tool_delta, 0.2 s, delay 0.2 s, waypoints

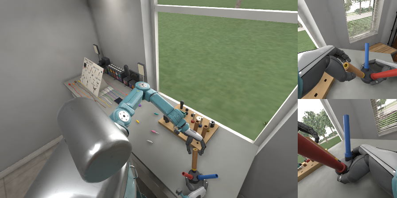R 201 846 306, 6 37 93, 100 0 -6, 60, tips 15 9 124, 23 85 126, 7 84 125. L 207 726 387, -2 86 -51, -100 2 7, 39, tips 15 -20 124, 24 -73 126, 6 -74 125. Base. Camera 863, -4 65 76, 100 6 0

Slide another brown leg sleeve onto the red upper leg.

R500500500500500500484t501521498i499491500m500489498 L502500478499499500503t500502500i500498500m500499500 B500500500
